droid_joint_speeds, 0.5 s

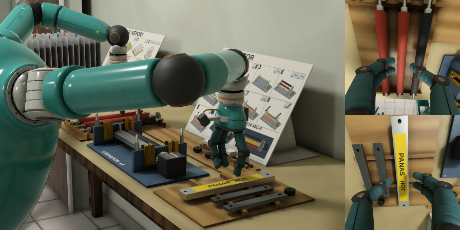R joints 104 95 -71 112 101 -86 -48, 469 -345 873, 0 0 -100, 0 100 0, 44, tips 0 -32 146, 12 30 147, -12 30 147. L joints 140 87 -114 109 -73 74 -48, 490 310 873, 0 0 -100, -1 -100 0, 31, tips 0 24 145, 12 -23 146, -12 -23 147. Torso joints 362. Base. Camera -274 -1378 1308, 48 84 -24, 87 -50 0

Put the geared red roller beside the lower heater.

[0.00, 0.00, 0.00, 0.00, 0.00, 0.00, 0.00, 0.65, 0.000, 0.000, 0.000, 0.000, 0.000, 0.000, 0.000, 0.000, 0.000, -0.14, -0.02, -0.02, 0.03, -0.10, -0.15, 0.04, 0.76, 0.000, 0.000, 0.000, 0.000, 0.000, 0.000, 0.000, 0.000, 0.000, 0.000, 0.000, 0.000, 0.000]
